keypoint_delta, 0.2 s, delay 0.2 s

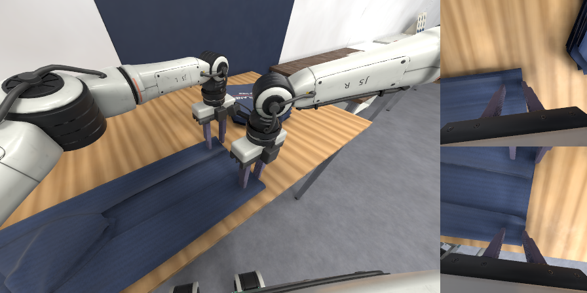R 89 376 241, 0 100 0, 83 0 56, 46. L -18 376 398, 0 100 0, 83 0 56, 45. Base. Head -8 45. Camera 409, 0 71 71, 100 0 0

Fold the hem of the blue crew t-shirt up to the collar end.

R498519500 L498519500 B500500500
